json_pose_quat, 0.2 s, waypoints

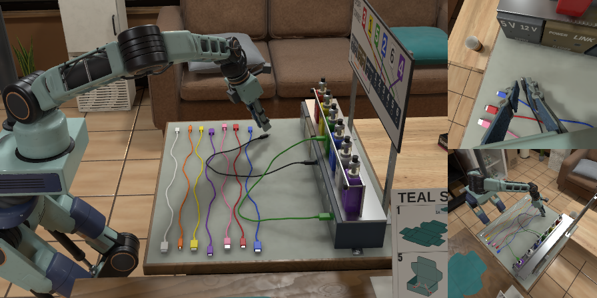R 611 220 835, 37 21 -90, 50 -87 1, 18. Base. Camera 507 -1218 1623, -1 85 -52, 100 -1 -3
{"arm": {"position": [0.611, 0.220, 0.835], "rotation": [0.053, -0.942, -0.254, -0.212], "gripper": 0.018}, "base": [0.000, 0.000, 0.000]}

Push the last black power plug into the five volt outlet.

{"arm": {"position": [0.609, 0.219, 0.827], "rotation": [0.059, -0.940, -0.261, -0.211]}}
